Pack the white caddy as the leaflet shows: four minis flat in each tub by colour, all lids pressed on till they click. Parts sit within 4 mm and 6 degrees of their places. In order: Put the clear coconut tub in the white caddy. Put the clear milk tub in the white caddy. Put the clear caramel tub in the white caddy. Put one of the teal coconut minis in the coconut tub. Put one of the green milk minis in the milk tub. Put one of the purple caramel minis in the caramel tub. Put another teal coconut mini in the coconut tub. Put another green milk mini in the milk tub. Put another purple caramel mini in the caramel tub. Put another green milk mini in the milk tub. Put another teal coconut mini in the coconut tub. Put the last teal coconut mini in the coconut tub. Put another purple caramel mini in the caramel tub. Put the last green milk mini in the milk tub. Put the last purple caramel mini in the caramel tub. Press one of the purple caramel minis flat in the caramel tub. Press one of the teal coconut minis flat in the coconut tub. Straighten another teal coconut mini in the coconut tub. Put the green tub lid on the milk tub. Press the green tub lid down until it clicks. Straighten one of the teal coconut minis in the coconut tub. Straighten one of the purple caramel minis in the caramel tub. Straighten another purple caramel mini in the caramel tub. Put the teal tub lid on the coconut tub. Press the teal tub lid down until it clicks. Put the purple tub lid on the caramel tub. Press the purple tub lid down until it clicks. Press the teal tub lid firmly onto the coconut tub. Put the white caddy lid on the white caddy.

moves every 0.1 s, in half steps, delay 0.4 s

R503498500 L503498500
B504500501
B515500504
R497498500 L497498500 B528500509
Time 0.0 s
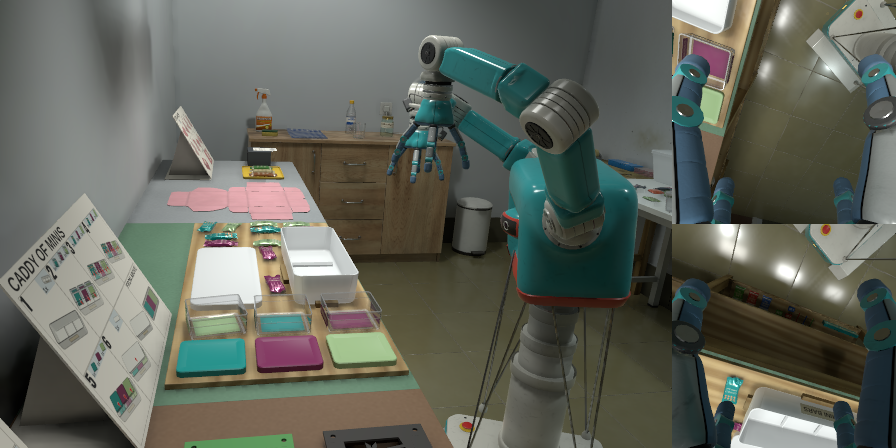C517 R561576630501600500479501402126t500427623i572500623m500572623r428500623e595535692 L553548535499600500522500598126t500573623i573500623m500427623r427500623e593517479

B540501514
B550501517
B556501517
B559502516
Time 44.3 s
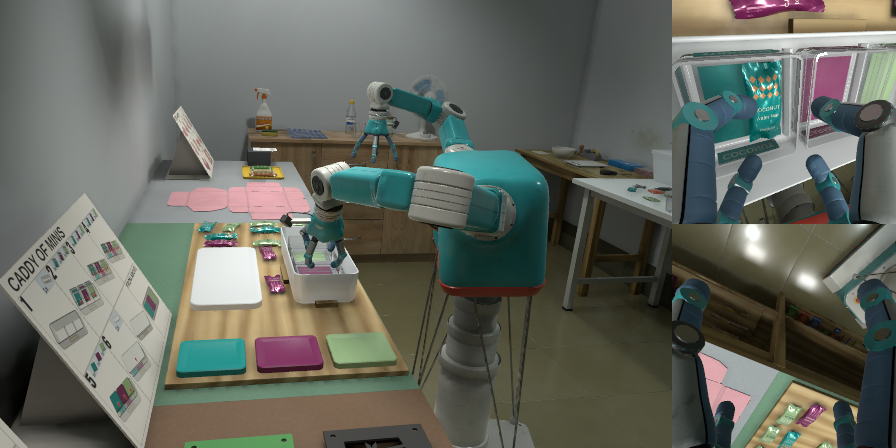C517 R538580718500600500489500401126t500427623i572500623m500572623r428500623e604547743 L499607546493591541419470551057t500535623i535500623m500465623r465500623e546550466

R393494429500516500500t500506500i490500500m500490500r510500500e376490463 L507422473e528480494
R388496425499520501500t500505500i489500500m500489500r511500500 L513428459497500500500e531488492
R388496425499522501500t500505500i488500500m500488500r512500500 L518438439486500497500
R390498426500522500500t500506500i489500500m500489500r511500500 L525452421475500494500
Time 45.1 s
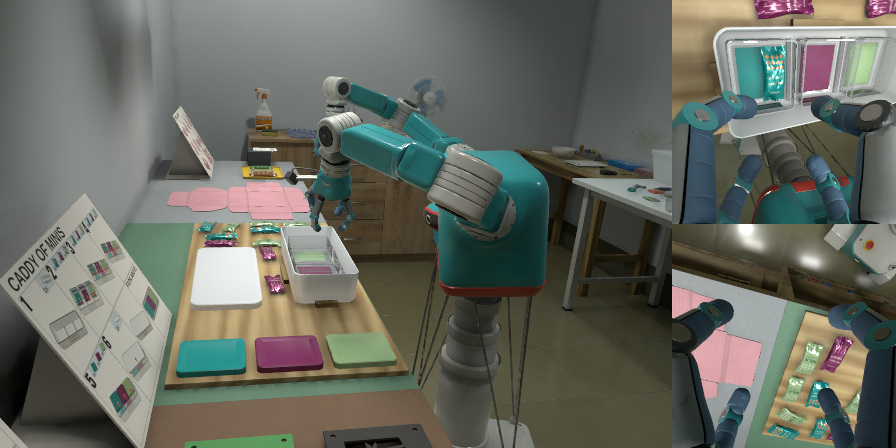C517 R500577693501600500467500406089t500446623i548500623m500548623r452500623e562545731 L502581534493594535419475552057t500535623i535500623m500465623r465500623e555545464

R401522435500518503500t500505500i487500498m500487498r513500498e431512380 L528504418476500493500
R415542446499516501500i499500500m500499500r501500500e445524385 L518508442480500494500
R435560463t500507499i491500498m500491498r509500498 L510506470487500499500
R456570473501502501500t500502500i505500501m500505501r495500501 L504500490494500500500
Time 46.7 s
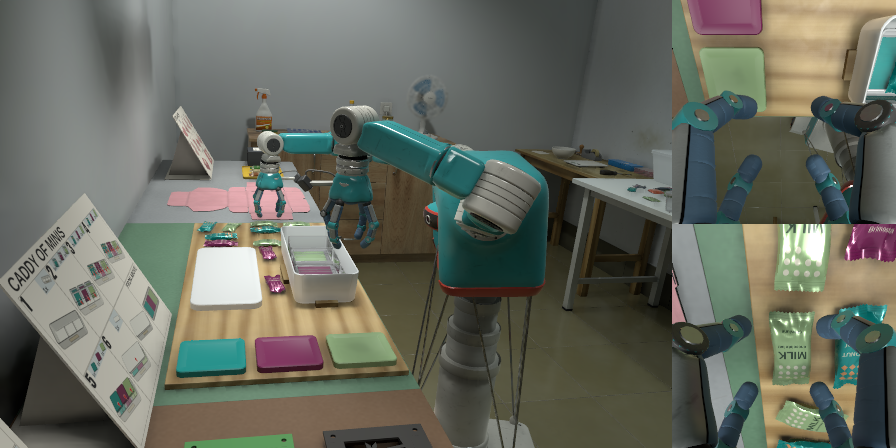C517 R455619665500600500443500418066t500460623i540500623m500540623r460500623e524567687 L511580500500600500418500557057t500535623i535500623m500465623r465500623e568547459

R493502501t500482500i518500500m500518500r482500500
R493502504
R494502503
R494500503
R493500501i502500500m500502500r498500500
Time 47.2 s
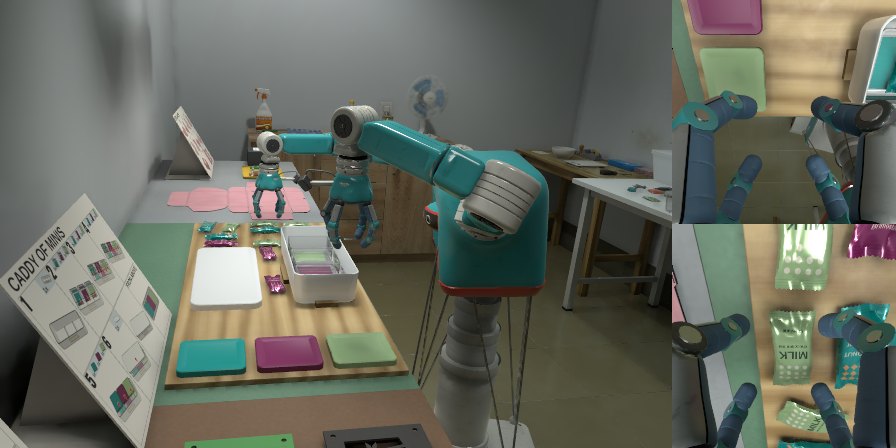C517 R454619665500600500443500418073t500457623i543500623m500543623r457500623e524567686 L511580500500600500418500557057t500535623i535500623m500465623r465500623e568547459

R493500501
R493502501500502503500
R494504503
R497516503500500500500
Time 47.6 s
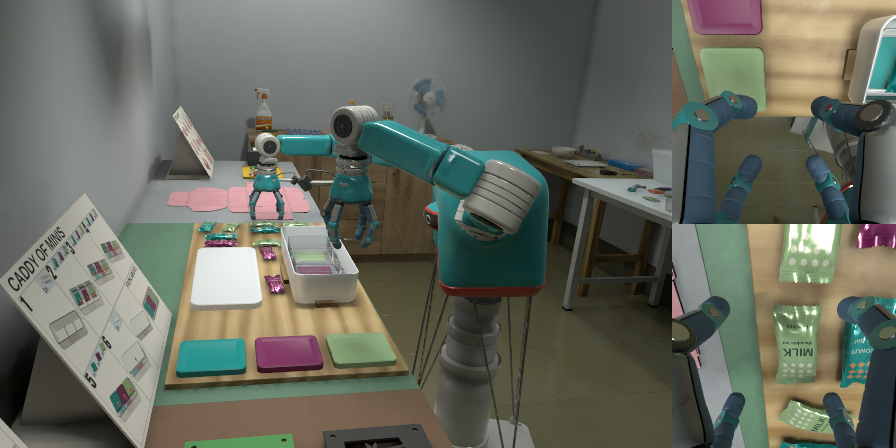C517 R453620666500600500443500418102t500442623i558500623m500558623r442500623e523568683 L511580500500600500418500557057t500535623i535500623m500465623r465500623e568547459

R500528500
R500526500
R500516500
R501506499
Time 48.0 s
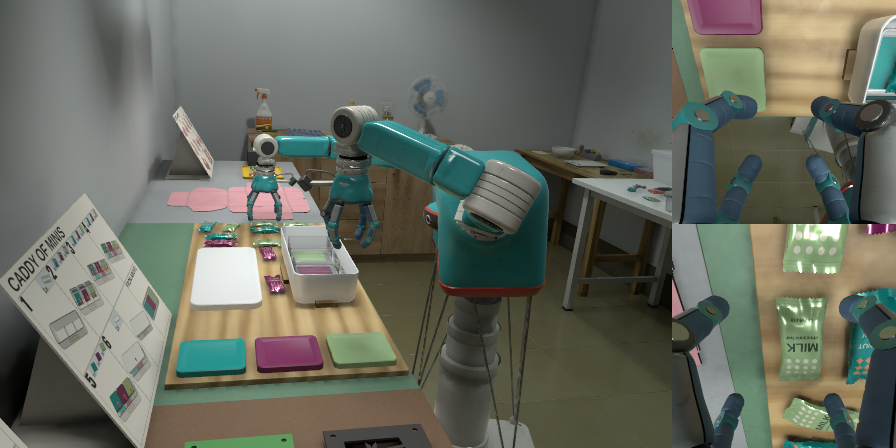C517 R451621666499600500442500418103t500442623i559500623m500559623r441500623e522569680 L511580500500600500418500557057t500535623i535500623m500465623r465500623e568547459

hold
hold
hold
hold
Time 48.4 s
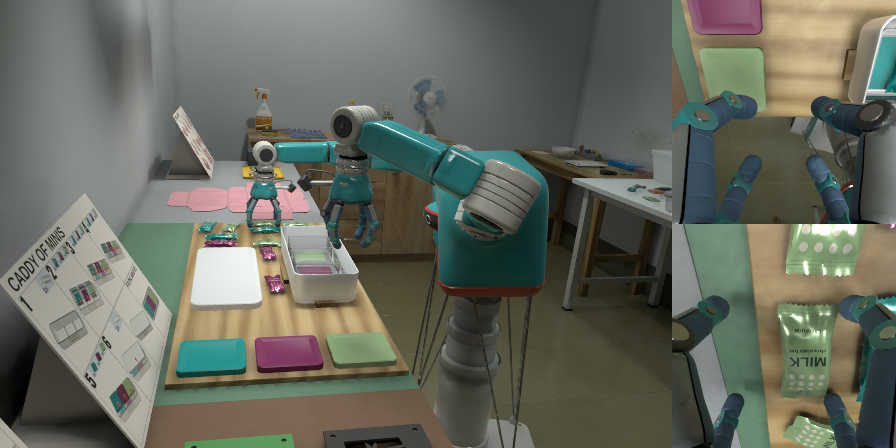C517 R450627666500600500443500418103t500442623i559500623m500559623r441500623e522572679 L511580500500600500418500557057t500535623i535500623m500465623r465500623e568547459

R501500501
R501502501
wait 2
R499496499t500509500i491500500m500492500r508500500
R497490497t500513500i488500500m500488500r512500500
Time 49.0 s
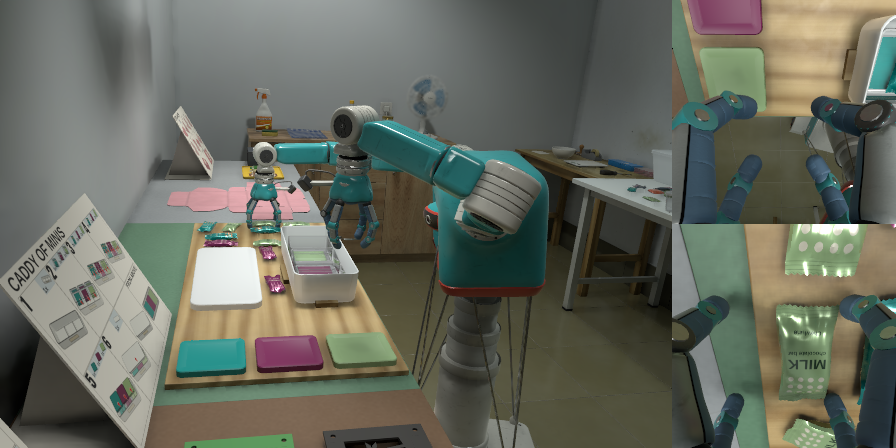C517 R450628666500600500442500418103t500442623i559500623m500559623r441500623e522572679 L511580500500600500418500557057t500535623i535500623m500465623r465500623e568547459

Ri488500500m500488500r512500500
Ri488500500m500488500r512500500
Rt500503500i488500500m500488500r512500500
Rt500502500i488500500m500488500r512500500
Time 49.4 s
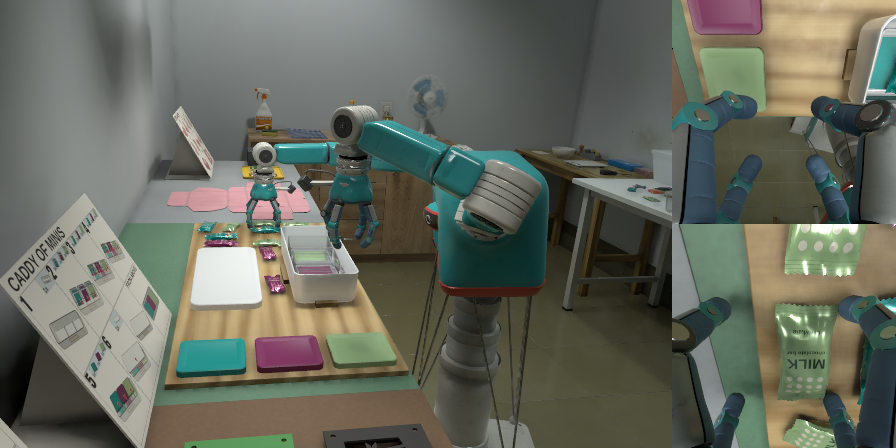C517 R450627666500600500442500418096t500446623i556500623m500556623r444500623e522573678 L511580500500600500418500557057t500535623i535500623m500465623r465500623e568547459

Rt500505500i488500500m500488500r512500500
Rt500509500i488500500m500488500r512500500
Rt500512500i490500500m500495500r505500500
Rt500512500i501500500m500501500r500500499
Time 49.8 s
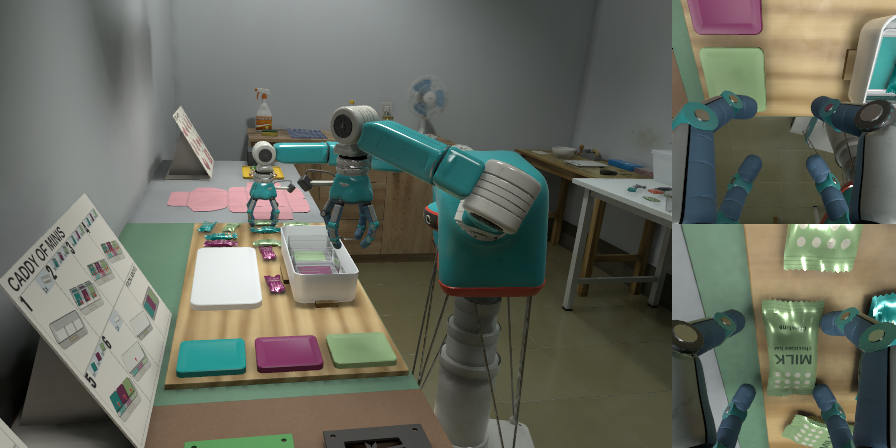C517 R450627666500600500443500418073t500455623i542500623m500542623r459500623e522572677 L511580500500600500418500557057t500535623i535500623m500465623r465500623e568547459

Rt500504500i498500499m500496499r504500499
Rt500502499i492500497m500489497r511500497
Rt500502498i488500496m500486496r513500497
Rt500503498i489501497m500488497r511501497
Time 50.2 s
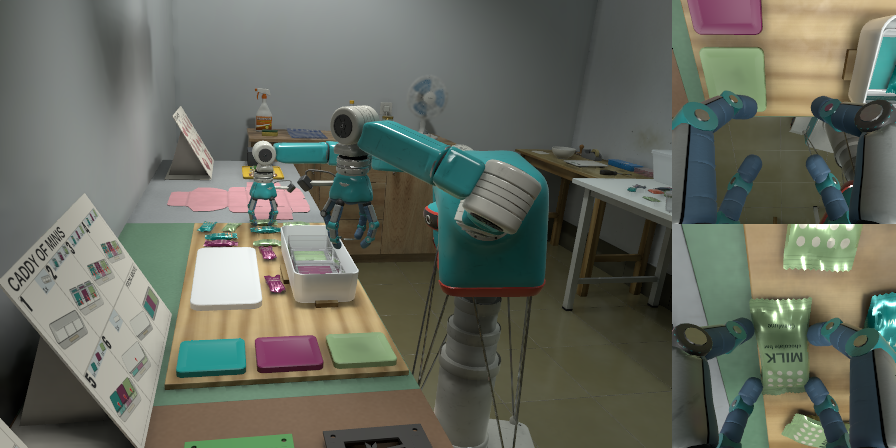C517 R450627666500600500443500418056t500464623i531500624m500534624r466500624e522572677 L511580500500600500418500557057t500535623i535500623m500465623r465500623e568547459

Rt500504499i492501498m500491498r509501498
R501498501i492501498m500490498r510501498
Rt500505499i490501497m500489497r511501497
Rt500506499i489501497m500488496r512501497
